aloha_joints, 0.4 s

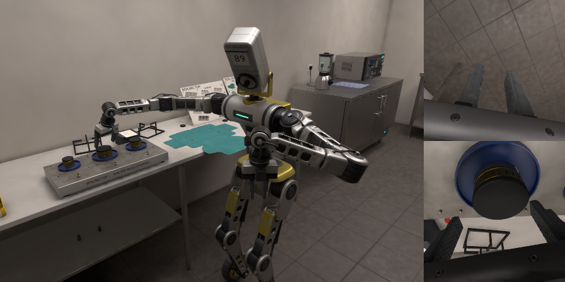R joints 85 59 -79 53 -117 83 -114, 528 -599 136, 12 -38 -92, 95 30 0, 94. L joints 56 72 -42 127 91 -108 102, 332 301 162, 0 0 -100, -77 63 0, 30. Torso joints 434. Base. Camera 972 865 702, -58 -73 -37, -78 63 -3
[0.978, 1.261, -0.735, 2.225, 1.593, -1.884, 1.780, 0.27, 1.475, 1.031, -1.386, 0.924, -2.049, 1.456, -1.982, 0.85, 0.434, 0.000, 0.000, 0.000]

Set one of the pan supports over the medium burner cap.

[0.978, 1.261, -0.735, 2.225, 1.593, -1.884, 1.780, 0.27, 1.454, 1.323, -1.337, 1.204, -1.916, 1.540, -2.014, 0.85, 0.434, 0.000, 0.000, 0.000]
